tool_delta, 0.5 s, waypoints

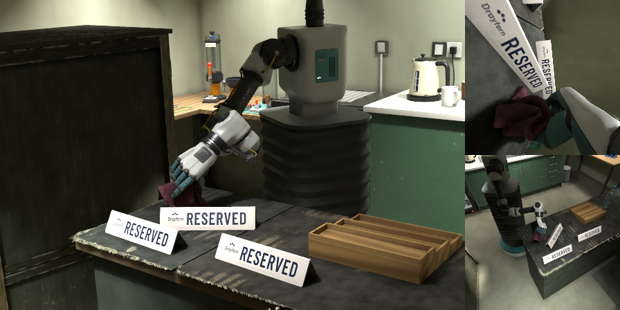R -164 540 1659, -59 76 25, -39 0 -92, 23, tips 15 21 124, 16 76 125, 6 44 74, -10 40 65, -21 39 58. Base. Camera 600, -1 26 97, 100 5 0

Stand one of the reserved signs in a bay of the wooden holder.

R480501431500500500521t499485501i500511500m500500500r500500501l500500501
